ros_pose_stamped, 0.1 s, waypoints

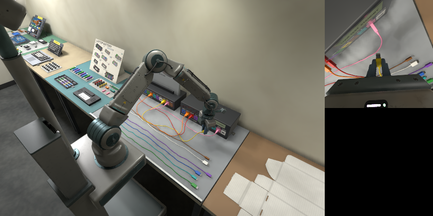R 528 -262 86, -1 0 -100, -55 -84 1, 14. Base. Camera -180 -532 890, 58 49 -66, 64 -77 -1
pose: {position: {x: 0.5277, y: -0.2621, z: 0.0863}, orientation: {x: 0.958, y: -0.286, z: -0.004, w: 0.002}}
gripper: {position: 0.0139}
base: {forward: 0.0000, left: 0.0000, turn_left: 0.000}

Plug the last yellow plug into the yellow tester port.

pose: {position: {x: 0.5428, y: -0.2439, z: 0.0852}, orientation: {x: 0.979, y: -0.206, z: -0.004, w: 0.002}}
gripper: {position: 0.0000}
base: {forward: 0.0003, left: 0.0000, turn_left: 0.000}
